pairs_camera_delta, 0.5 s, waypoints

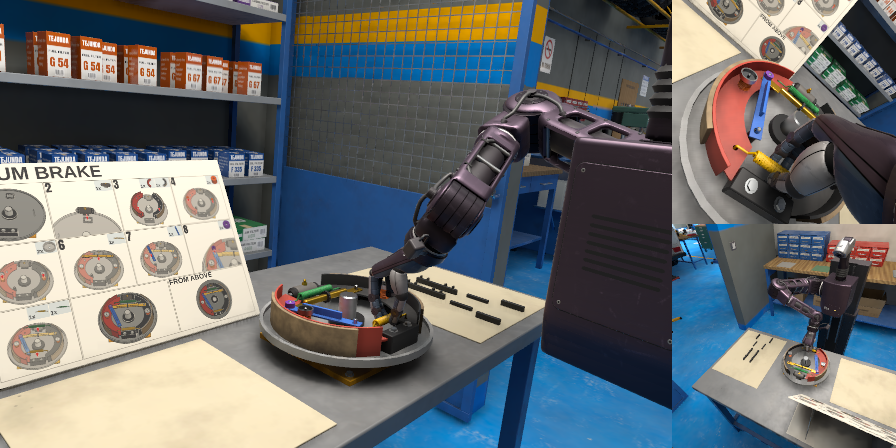R 78 141 806, -5 99 16, -69 -15 71, 8, tips 12 28 105, 21 47 106, 5 49 105, -9 36 47, -18 36 43. Base. Camera 378, 8 -97 -22

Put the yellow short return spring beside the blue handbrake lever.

position x=-1 y=+2 z=+0 rotation rx=+0.0 ry=+0.0 rz=-0.3 grip=-8 thumb thumb_x=+4 thumb_y=+15 thumb_z=-5 index index_x=-3 index_y=-10 index_z=-4 middle middle_x=+0 middle_y=-6 middle_z=-2 ring ring_x=+0 ring_y=+0 ring_z=+0 little little_x=+0 little_y=+0 little_z=+0 | base forward=+0 left=+0 turn_left=+0.0
